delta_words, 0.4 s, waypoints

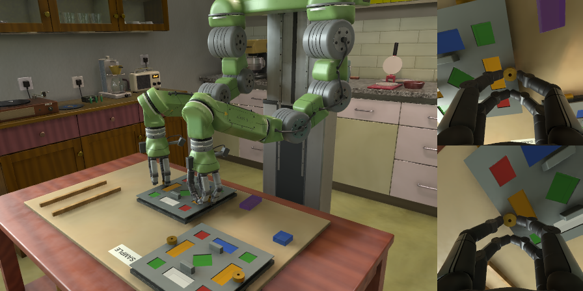R -202 431 1003, 0 100 0, 32 0 -95, 17, tips 18 -16 146, 18 16 146, -18 6 142, -18 -5 142. L -54 432 868, 0 100 0, 60 0 -80, 17, tips 19 16 146, 18 -17 146, -18 -5 142, -18 6 142. Base. Camera 480, -1 30 95, 100 3 0

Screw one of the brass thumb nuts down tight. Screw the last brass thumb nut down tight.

R right 3 away 15 cw 52 close 15t500518493i500477489m500488494r500511494 L left 2 away 17 cw 52 close 15t500485493i500525489m500512494r500488494 B500499500
